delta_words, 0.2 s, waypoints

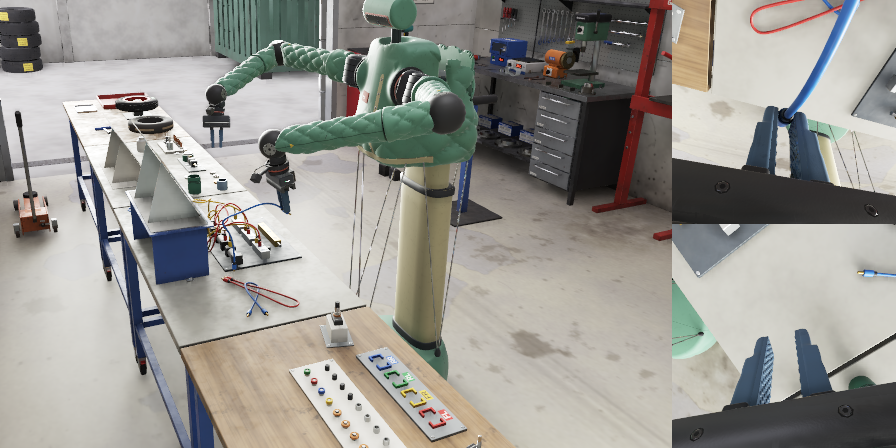R -481 770 2701, 2 94 -33, -100 0 -8, 21. L -140 740 1915, 15 98 9, -49 0 87, 12. Base. Camera 1866, 1 38 92, 100 -2 0

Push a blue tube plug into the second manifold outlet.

R left 1 L left 3 up 9 away 1 tipnear 1 tipleft 2 close 12 B500500500
